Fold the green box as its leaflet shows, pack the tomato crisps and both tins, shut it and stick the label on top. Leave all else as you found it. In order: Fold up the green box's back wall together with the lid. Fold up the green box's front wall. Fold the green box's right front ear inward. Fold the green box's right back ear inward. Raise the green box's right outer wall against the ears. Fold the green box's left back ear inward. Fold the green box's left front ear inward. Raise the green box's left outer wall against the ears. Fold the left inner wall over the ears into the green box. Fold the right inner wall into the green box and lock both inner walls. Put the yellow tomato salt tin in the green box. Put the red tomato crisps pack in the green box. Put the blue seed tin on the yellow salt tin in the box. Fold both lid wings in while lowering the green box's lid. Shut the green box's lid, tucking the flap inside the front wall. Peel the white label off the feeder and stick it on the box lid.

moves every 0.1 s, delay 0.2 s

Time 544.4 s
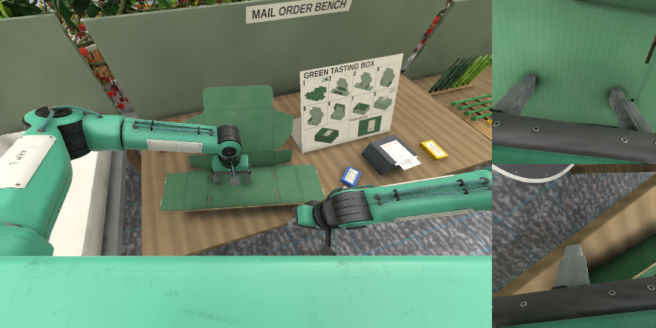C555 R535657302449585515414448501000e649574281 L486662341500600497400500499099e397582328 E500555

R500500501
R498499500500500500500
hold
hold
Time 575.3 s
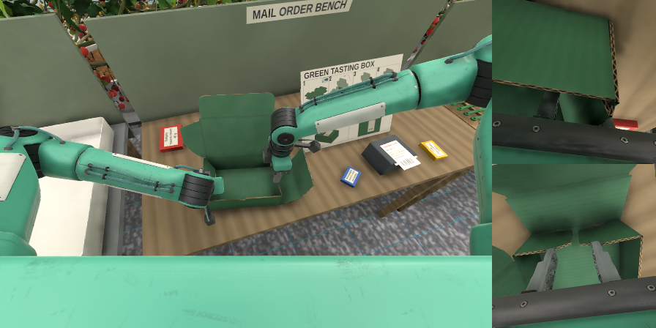C555 R522643341500600501508501400046e603545328 L466656336495585553400500492026e379585316 E500555

L494501500500501501490
L494500500500500500490
L495500500500500500492
R503509498 L496500500500500501493
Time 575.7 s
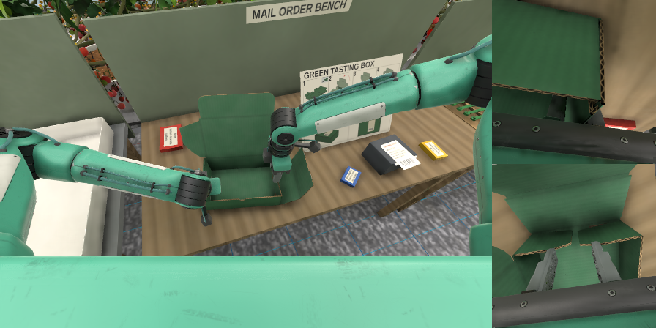C555 R522643341500600501508501400046e603545328 L464656336496585553400500493015e377585315 E500555

R503490499e501492498 L497504500500500501494
R503466499e507478493 L497509500500499501495
R506452498499504502500e516475487 L498509499500499500495
R513455498499510504500e527480481 L498510499500499500495
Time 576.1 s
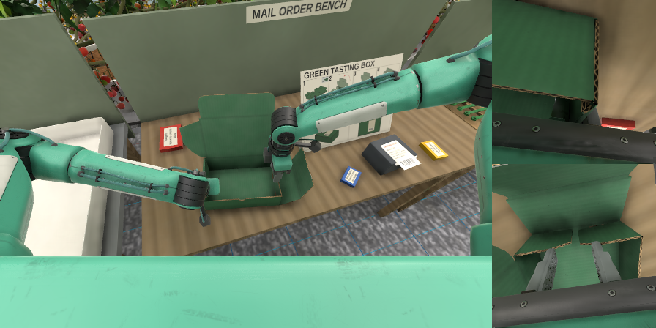C555 R523637340500600500508500400048e605541326 L464656335496584553400500493009e376585314 E500555

R525470500497518507500e539492474
R536484500496526510500e551504465
R542493500495531512500e557511457
R544496500495532513500e554514452
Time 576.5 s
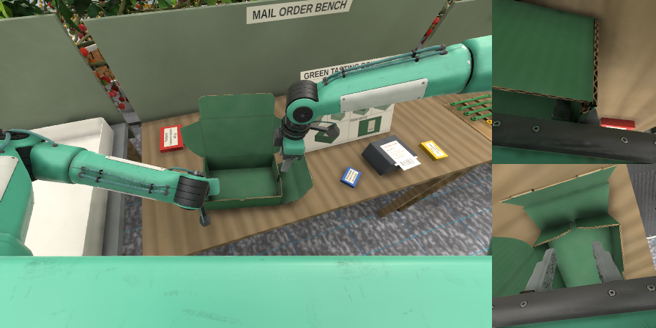C555 R531624340492600498488497401048e622536315 L464657336496584554400500493008e377585314 E500555

R544496501495533513500 L498509499
R544497502495533512504
R538502502493531513500
R529508502492529514507
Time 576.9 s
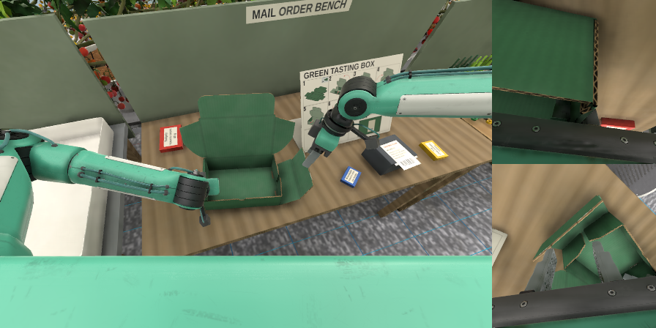C555 R550622341472596500444484419048e643543292 L463657336496584554400500493008e376585314 E500555

R516516501490526514500
R506523501489523515507e508515485
R500528501488521516500e504515492 Le502502501
R498529501488521516507e504518494
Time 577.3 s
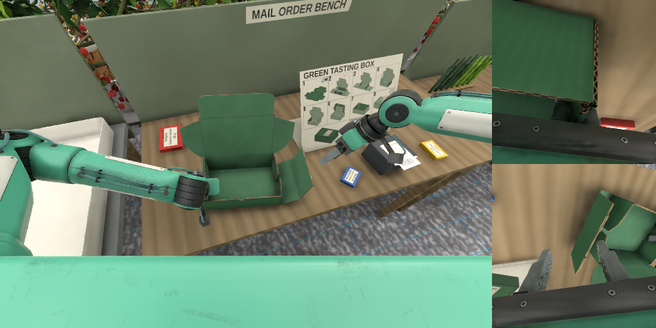C555 R560627341453588503422460451067e651551279 L463656336496584554400500493008e376585314 E500555

R497530501488521517500e502519496 L498509499499500500500
R497529502489520516500
R498520502492514511500
hold
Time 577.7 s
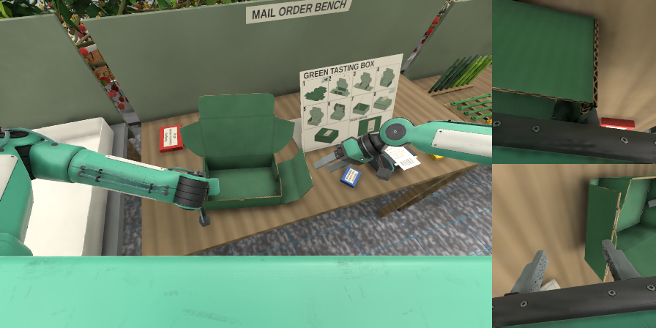C555 R560640342434574506426435486073e652559277 L463657336496584554400500493008e376584315 E500555

R499500499
hold
hold
hold
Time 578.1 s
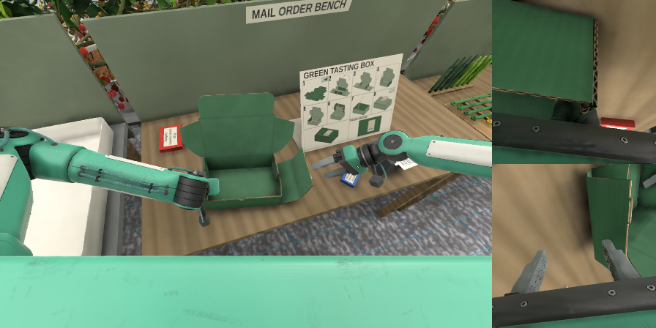C555 R560643343429570509429429495073e653561276 L463657336496584554400500493008e376584315 E500555

R498499500
R496499500
hold
hold
hold
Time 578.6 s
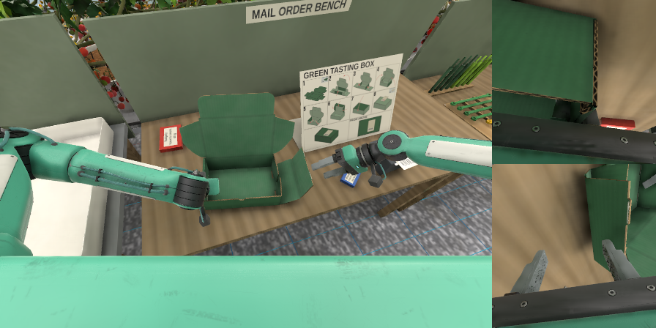C555 R559643343429570509429430495073e652561277 L463657336496584554400500493008e376584315 E500555

R478499498501501503503
R456498497502502505505
R447498496502503506500e486502529
R447498496502503506500
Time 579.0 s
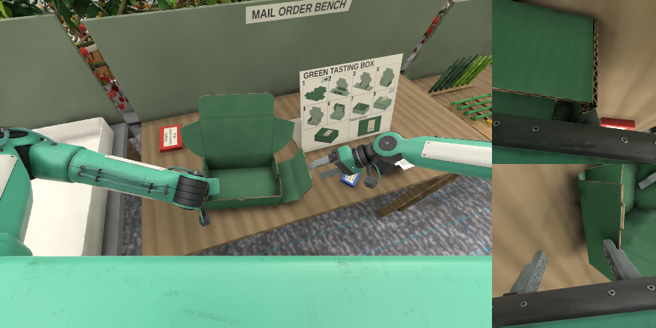C555 R550643342427567511432427495078e650562281 L463657336496584554400500493008e376584315 E500555

R450497496502503503500
R456496496502503500500
R473497498502502499500
R490498499e495498508
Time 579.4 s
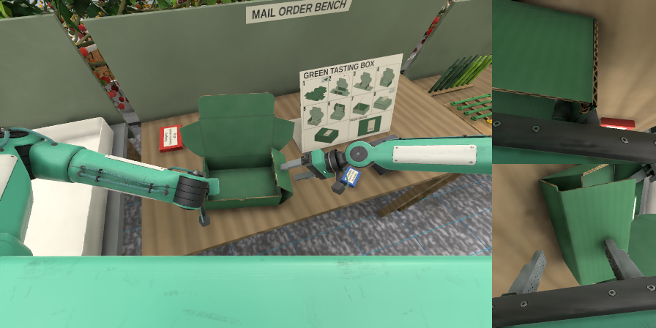C555 R529642341424563516436424496078e641558297 L463657336496584554400500493008e376584315 E500555

Re506516492 Le499505498
R501500499e508520489
Re507521489
Re506522489
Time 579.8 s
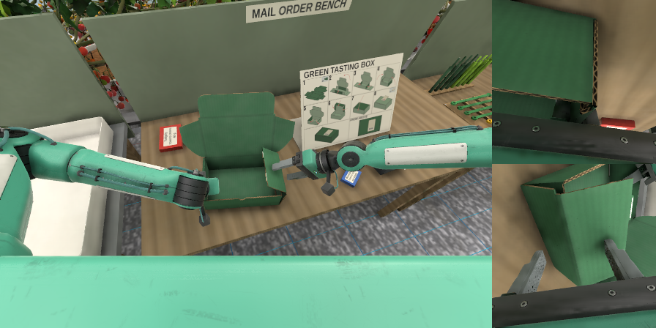C555 R527641341424563517435424495078e641560297 L463656336496584554400500493008e376584314 E500555

Re505522489
R499500500e504521490
Re504522489
Re503522489
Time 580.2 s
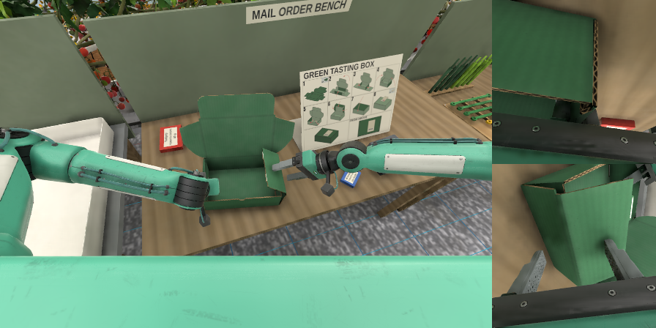C555 R527642341425563517435424496079e644569292 L463657336496584554400500493008e376584315 E500555

Re503521489
R498500500500500500503e501521491
R489499499502501495500e494518502
R477498498504503489500e485511519
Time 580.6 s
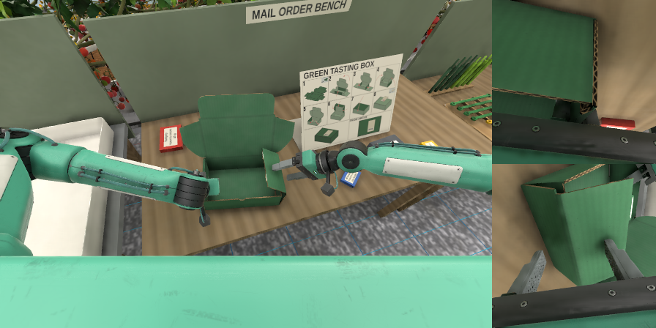C555 R527642341424563517435424495082e645578287 L463656336496584554400500493008e376584315 E500555

R475499498505503484500e480507528
R483502499505503482492
R491504500505503481500
R496506500505503481494
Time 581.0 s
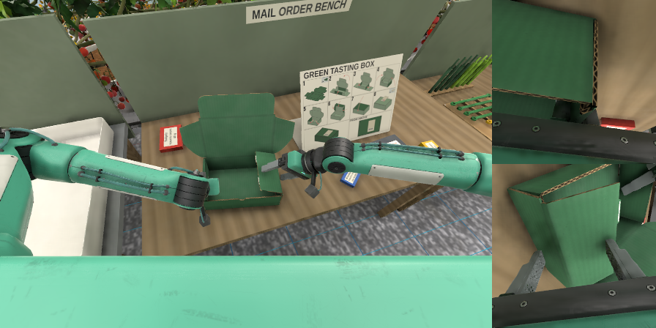C555 R519642340440576523421439494074e638583296 L464657336496584554400500493008e377584315 E500555

R498507501505502481500
R497507500506501482493
R499509501507502482500e474501525
R499510501508502483488
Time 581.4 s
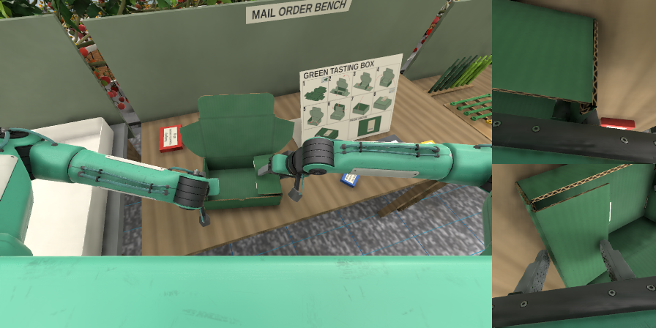C555 R518645340465588532407465493062e628584307 L463657336496584554400500493008e376584315 E500555

R501514502509501484500
R500519503510501485490
R502524504510501488500
R501527504508500492490
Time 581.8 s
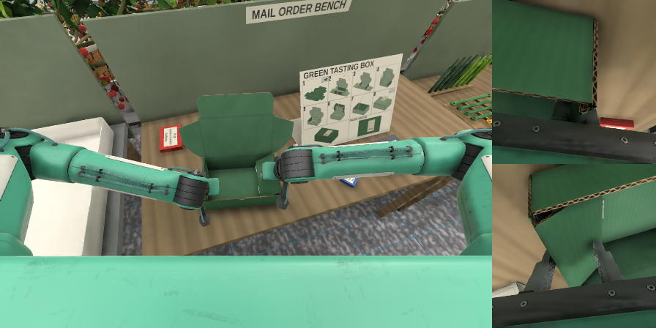C555 R520649342489588546401491494042e617586315 L463657336496584554400500492008e376584315 E500555

R502521503505499496500
R501512501501499499484
R504506500
R503504500499500500490e503497499
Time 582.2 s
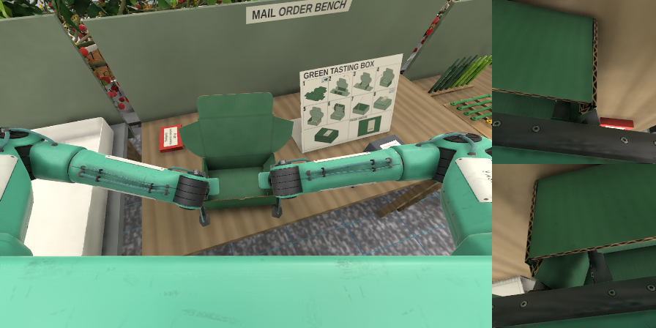C555 R522655343496585553400500493023e614590316 L463657336496584554400500492008e376584315 E500555

R504503500500500500490
R504501500500500500490
R506501500499500499491 L497504500
R507501500499500499493 L494500501
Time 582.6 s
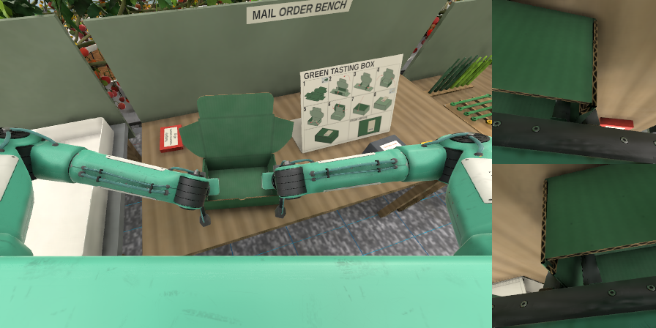C555 R524655343495585553400499493014e616589315 L463657336496584554400500492008e377584315 E500555

R507501500500501499494 L493498501
R506500500500501499495
R507501499500501499495
hold
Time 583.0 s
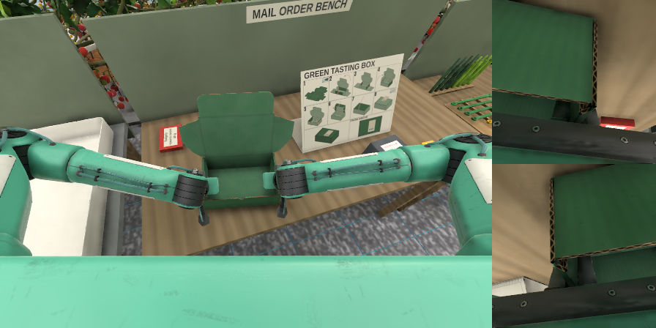C555 R524655342495585553400499493009e617589314 L463656336496584553400499493008e376584314 E500555

hold
R506501500500500499500
R506501500500500499510 L495501499500500499510
R506501501500500496500 L495501499499500503500
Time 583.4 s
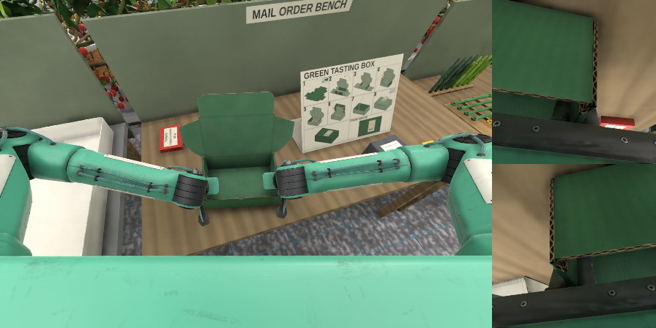C555 R524655342496585553400500493008e617589314 L463656336496584553400500493008e376584314 E500555

R503501501501500491500 L497501500499500509504
R501502502501500487500 L498501503499500513500
R500502502501500486500e474498517 L498501504498500514500
R500506502502500489500 L498505503500500511500
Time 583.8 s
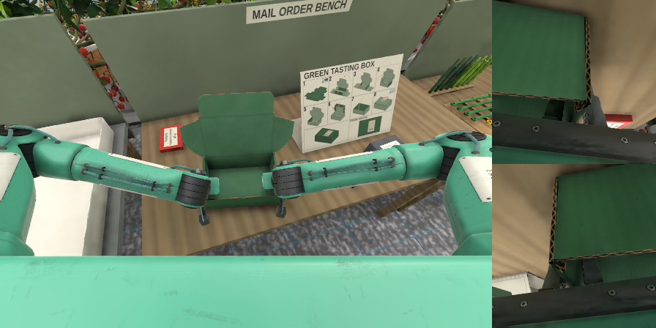C555 R525655343506584554401511493019e612589317 L462656337487584553401489493021e380584317 E500555

R500512503505499495500 L499512502504501505500e512505506
R500516502505499498500 L500515502506501502500
R500519501504500499500 L500518501505501501500
R500520501504499499500 L500520501
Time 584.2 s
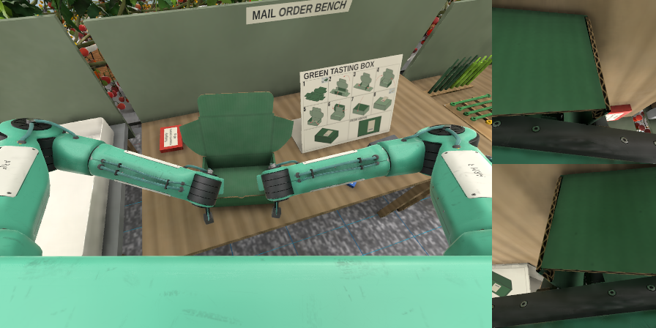C555 R525656346513580558402520493022e607589322 L462657340480580556402480494022e385584322 E500555

R500501502500500500508 L500501502500500500500
hold
hold
hold
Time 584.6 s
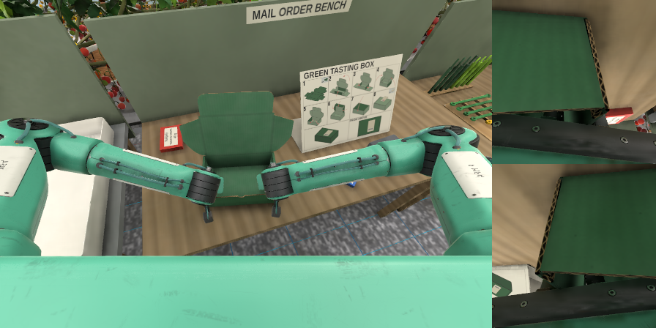C555 R525655345512581557402519494022e608589320 L462656339481583553402481494021e384583320 E500555

hold
R500502498501500500510 L500502498502500501509
R500503498500500500508
R500503498500500500510 L500502498502500500511
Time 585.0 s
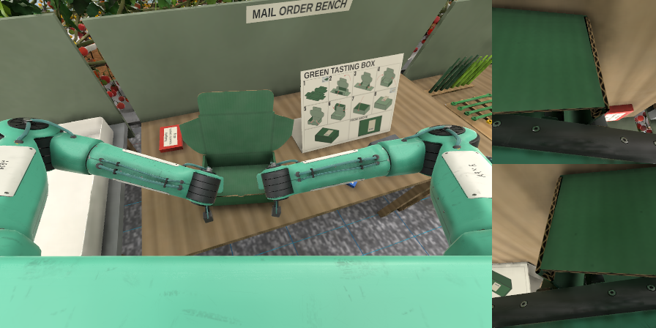C555 R525655345513581558402520494031e608589320 L462656339480581555402480494030e385583320 E500555

R500501496500500499500 L499501497501500500500
R502499493498500499511 L498499494499499501500
R501496493497500504500 L499496494499499497500
R498492495498500512503e518495490 L502492495501500489505e484495489
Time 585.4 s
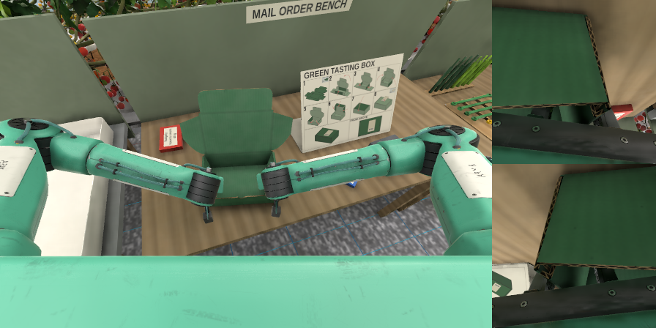C555 R525655344513583555402520493044e608589320 L462656338480582553402480494042e385583320 E500555

R497484494499500514500e521492489 L504484494502500486500e478491487
R497475491499500512500e519490491 L504475492501500488500e480489488
R499465488500500507500e514486495 L503465488501500492500e486485494
R501455484500500503500e508481501 L502455484e493480500
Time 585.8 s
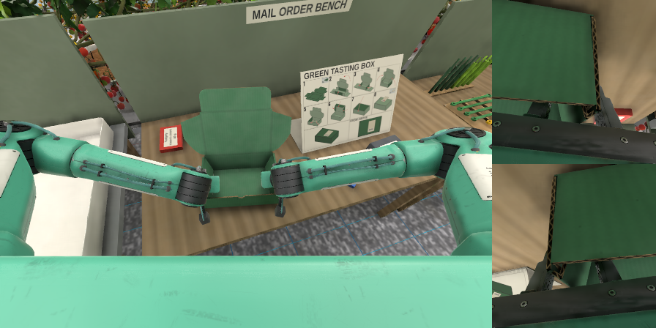C555 R524647341498585553400501493047e616586316 L463648335495584554400498493047e377581315 E500555

R502463486e502483503 L501463486
R501483493500500500503 L500483493500500500503
hold
hold
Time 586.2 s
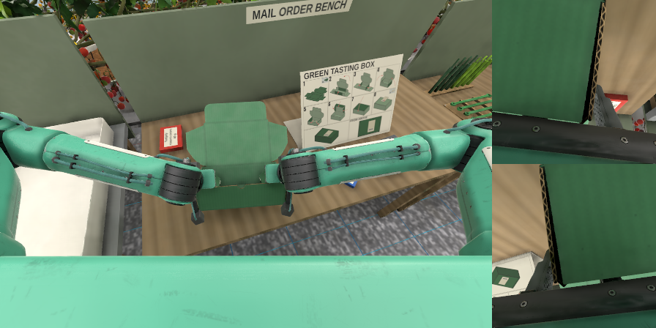C555 R524635337496584553400500493048e618580317 L463636331496584555400500493050e375574316 E500555

hold
L500500498
hold
hold
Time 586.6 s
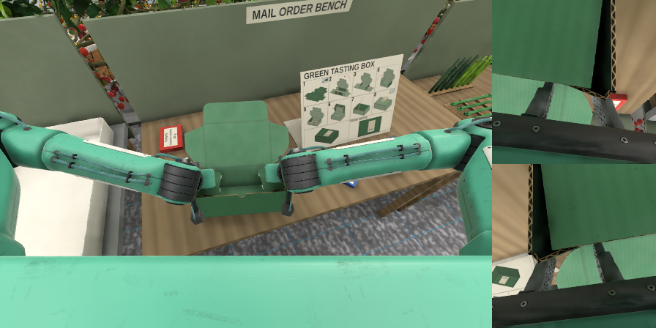C555 R524636337496585553400500493050e618580316 L463636331496584555400500493050e375575315 E500555

hold
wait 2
R501500499 L500500500
L499500500
hold
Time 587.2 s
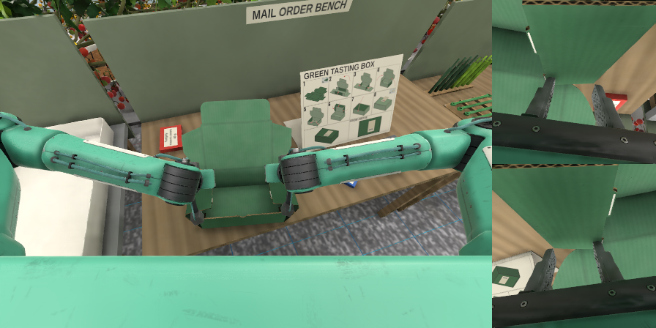C555 R524636337496584553400500493050e618580316 L463636331496584555400500493050e375575315 E500555

hold
R501500499499500500514 L500500499499500500514
R504501498496500500500 L497501496495499500500
R507503497493500500515 L495503493491499498525
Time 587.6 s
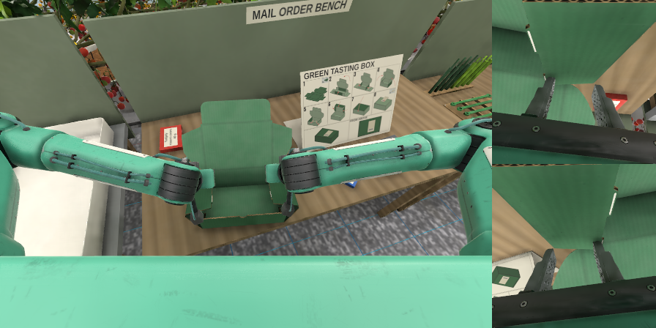C555 R525636337496585553400500493060e618580316 L463637331497584554400500494050e374574315 E500555

R508504495491500504500 L494504492491500495500
R507506494490500508510 L494506492491500491509
R506508492490500511500 L495509491492500488500
R504510492491500513500 L497511492492501485500
